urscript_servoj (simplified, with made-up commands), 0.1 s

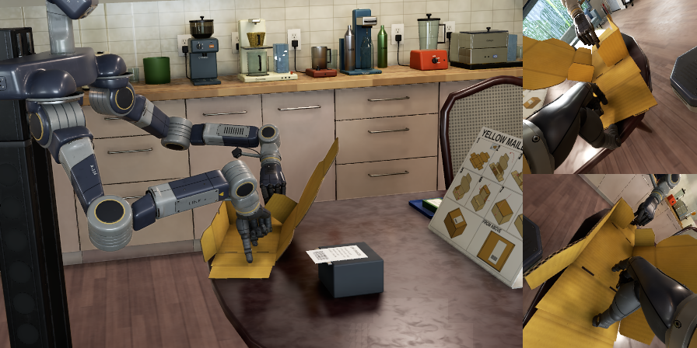R joints 44 53 -74 81 81 -74 -65, 498 -115 763, 12 0 -99, 1 100 0, 70, tips 15 -11 122, 15 105 124, 6 44 74, -10 40 66, -21 39 60. L joints 56 60 -79 63 102 -79 -85, 504 256 749, 2 -12 -99, -10 99 -12, 27, tips 16 -18 107, 16 -76 107, 6 -43 75, -10 -40 66, -21 -39 60. Torso joints 485. Base. Camera 701 -1775 1368, -10 97 -24, 99 9 -4
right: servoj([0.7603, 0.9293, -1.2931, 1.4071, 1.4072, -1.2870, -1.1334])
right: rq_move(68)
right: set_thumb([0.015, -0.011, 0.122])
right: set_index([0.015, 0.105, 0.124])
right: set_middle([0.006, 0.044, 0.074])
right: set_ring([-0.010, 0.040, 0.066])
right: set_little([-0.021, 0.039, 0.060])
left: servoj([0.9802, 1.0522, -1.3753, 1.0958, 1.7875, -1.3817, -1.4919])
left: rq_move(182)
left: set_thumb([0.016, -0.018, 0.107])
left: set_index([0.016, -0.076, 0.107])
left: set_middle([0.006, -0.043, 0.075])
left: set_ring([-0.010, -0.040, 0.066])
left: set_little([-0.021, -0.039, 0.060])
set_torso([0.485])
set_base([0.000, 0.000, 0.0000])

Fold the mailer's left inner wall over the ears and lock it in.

right: servoj([0.7444, 0.9260, -1.3119, 1.3805, 1.3863, -1.2843, -1.1432])
right: rq_move(108)
right: set_thumb([0.011, -0.007, 0.123])
right: set_index([0.018, 0.092, 0.127])
left: servoj([0.9663, 1.0462, -1.3752, 1.0941, 1.7851, -1.3733, -1.4840])
left: set_thumb([0.016, -0.017, 0.106])
left: set_index([0.016, -0.077, 0.107])
left: set_middle([0.007, -0.043, 0.075])
left: set_little([-0.021, -0.039, 0.059])
set_torso([0.484])
set_base([0.000, 0.000, -0.0003])
